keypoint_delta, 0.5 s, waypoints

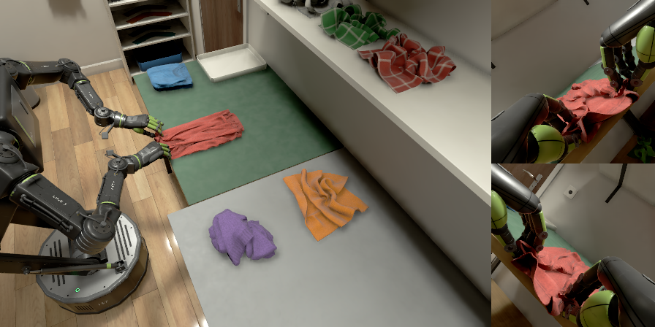R -332 991 897, 38 82 43, 54 -57 62, 1, tips 15 42 125, 21 58 127, 4 58 126, -13 49 121, -27 51 109. L -387 995 1007, 57 82 1, -82 57 -1, 3, tips 17 -53 122, 21 -80 125, 4 -64 127, -13 -67 122, -28 -89 109. Base. Camera 1803, 0 76 65, 100 0 0

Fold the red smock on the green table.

R497500497504494507499499501t503527487i499482493m500491496r500500500l500500500 L496499498509496502501500502t501480490i500508499m501517495r500503499l500501500
